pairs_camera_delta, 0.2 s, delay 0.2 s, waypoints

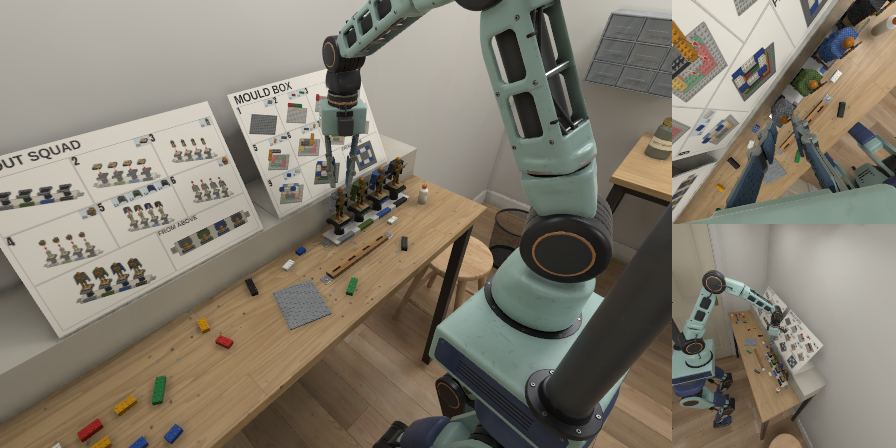R 11 -113 886, -1 80 61, 99 -8 13, 27. Base. Camera 635, 1 -79 -61

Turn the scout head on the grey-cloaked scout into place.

position x=+0 y=+8 z=+9 rotation rx=+0.0 ry=-0.2 rz=-0.2 | base forward=+0 left=+0 turn_left=+0.0
